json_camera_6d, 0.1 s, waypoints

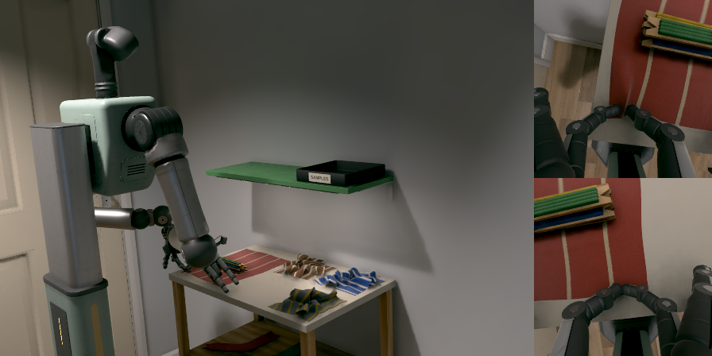R -179 356 1946, 31 85 42, 63 15 -77, 0, tips 0 -10 141, 23 97 134, 0 5 140, -23 98 134. L -301 338 2082, 32 87 39, 75 2 -66, 8, tips 0 14 144, 23 -100 131, 0 -12 144, -23 -100 131. Base. Camera 701, -6 -98 -18
{"right": {"position": [-0.179, 0.356, 1.946], "rotation": [0.716, -0.499, 0.489, 0.626, 0.147, -0.766], "gripper": 0.000, "thumb": [0.000, -0.010, 0.141], "index": [0.023, 0.097, 0.134], "middle": [0.000, 0.005, 0.140], "ring": [-0.023, 0.098, 0.134]}, "left": {"position": [-0.301, 0.338, 2.082], "rotation": [0.579, -0.501, 0.643, 0.750, 0.017, -0.662], "gripper": 0.008, "thumb": [0.000, 0.014, 0.144], "index": [0.023, -0.100, 0.131], "middle": [0.000, -0.012, 0.144], "ring": [-0.023, -0.100, 0.131]}, "base": [0.000, 0.000, 0.000]}

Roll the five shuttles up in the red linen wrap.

{"right": {"position": [-0.179, 0.356, 1.946], "rotation": [0.717, -0.498, 0.487, 0.622, 0.142, -0.770], "gripper": 0.018, "thumb": [0.000, -0.019, 0.145], "index": [0.023, 0.101, 0.130], "middle": [0.000, 0.017, 0.147], "ring": [-0.023, 0.101, 0.131]}, "left": {"position": [-0.300, 0.338, 2.081], "rotation": [0.578, -0.501, 0.644, 0.753, 0.025, -0.657], "gripper": 0.000, "thumb": [0.000, 0.008, 0.143], "index": [0.023, -0.092, 0.138], "middle": [0.000, -0.008, 0.144], "ring": [-0.023, -0.092, 0.138]}, "base": [0.000, 0.000, 0.000]}
